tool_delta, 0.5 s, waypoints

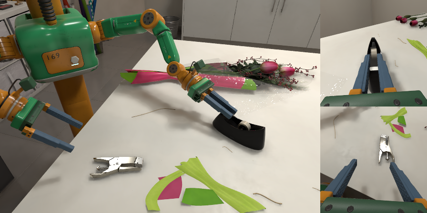R -241 423 418, 76 65 1, 4 -3 -100, 79. L 202 434 515, 68 28 -68, -70 -1 -71, 16. Camera 505, -1 62 78, 100 2 0

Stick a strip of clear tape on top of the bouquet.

R500499499500500500500 L515500492500494500494
